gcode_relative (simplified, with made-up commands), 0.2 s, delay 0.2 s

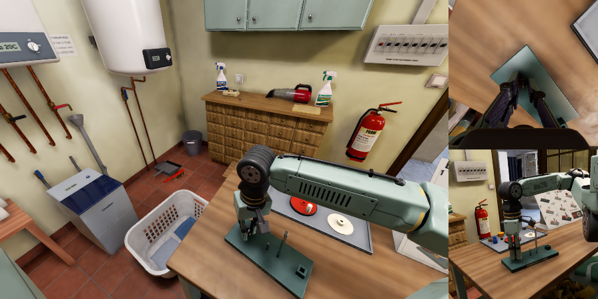R 511 116 888, 0 -1 -100, 66 -75 0, 16. Base. Camera 233 43 1364, 72 40 -57, 49 -87 0

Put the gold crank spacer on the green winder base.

G91 G1 X0.0 Y0.0 Z0.0 A0.0 B0.0 C0.0 S12.2
